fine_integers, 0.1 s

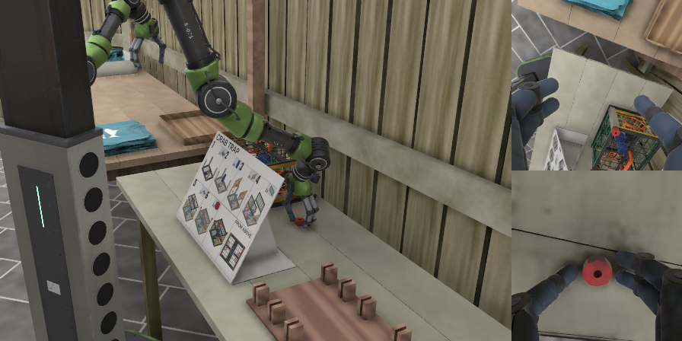R 375 -460 799, -1 -6 -100, -26 -96 6, 39, tips 0 -29 146, 12 27 146, -12 27 147. L 554 230 1183, 0 0 -100, 94 -34 0, 79, tips 0 49 146, 12 -48 147, -12 -48 147. Base. Camera -1006 -1081 1582, 81 45 -38, 49 -87 0
37484,-46025,79861,30552,-4056,-96,3868,0,-2852,14553,1151,2735,14622,-1152,2718,14650,55447,23017,118342,25743,17976,25,7936,0,4888,14576,1151,-4752,14661,-1151,-4765,14683,0,0,0

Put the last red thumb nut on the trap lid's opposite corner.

37482,-46014,79788,30519,-4064,-97,3002,0,-2352,14552,1151,2335,14622,-1151,2218,14650,55458,23026,118332,25750,17982,7,7970,0,4913,14575,1152,-4784,14661,-1152,-4799,14683,3,-2,2
